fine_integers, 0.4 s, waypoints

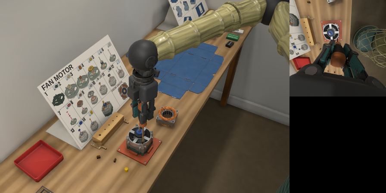R 606 -249 238, 0 1 -100, -94 35 1, 27. Camera 277 323 921, 36 -64 -68, -87 -50 0
60616,-24920,23830,-17831,25824,153,2687

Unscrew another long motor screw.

60651,-24783,23698,-26718,16605,288,48
